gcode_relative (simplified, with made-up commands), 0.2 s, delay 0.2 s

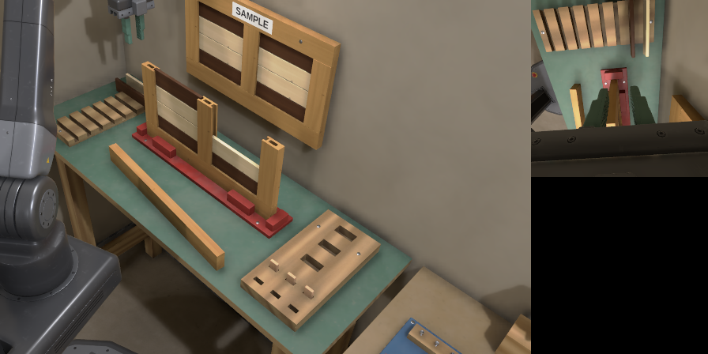R 670 153 278, 0 0 -100, 95 -33 0, 28. Base. Camera -413 -644 973, 70 25 -66, 40 -91 8

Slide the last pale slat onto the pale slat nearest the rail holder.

G91 G1 X28.9 Y15.5 Z-32.1
